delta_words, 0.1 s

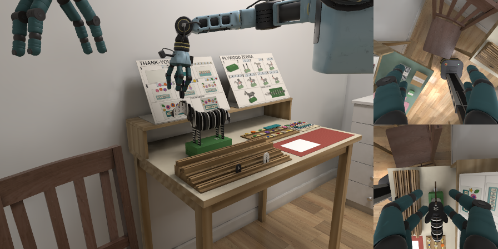R -41 124 1008, -16 98 -9, -52 -1 85, 48, tips 19 -32 131, 19 32 131, -19 24 132, -19 -23 132. L -205 -20 457, 0 100 0, 45 0 89, 112, tips 19 66 131, 19 -66 131, -19 -66 131, -19 66 131. Base. Camera 427, -1 26 96, 100 4 0

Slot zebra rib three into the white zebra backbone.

R left 1 down 2 tipaway 0 close 1t500500500i500500500m500492498r500507498 L right 0 B500500500
